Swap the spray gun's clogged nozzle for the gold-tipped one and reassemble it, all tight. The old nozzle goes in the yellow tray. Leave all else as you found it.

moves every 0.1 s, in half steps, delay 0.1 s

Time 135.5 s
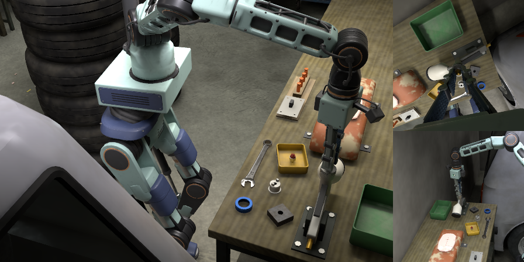C538 R574679450501600500443500418016e493590479

R500504500500558500500
R500504500500584500500
R500504500500602500500e511484514
R500504500500610500500
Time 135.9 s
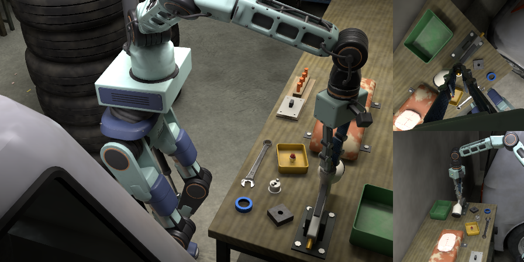C538 R574679450500600500407500462016e495587482

R500504500500610500500
R500504500499612499500
R500504500499612499500
R500504500499614499500e512486519
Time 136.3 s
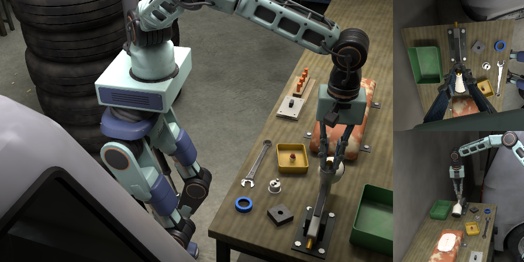C538 R574679450500600500410500543016e498583487

R500504500500610500500
R500504500500608497500
R500504500499610499500
R500502500500612500500
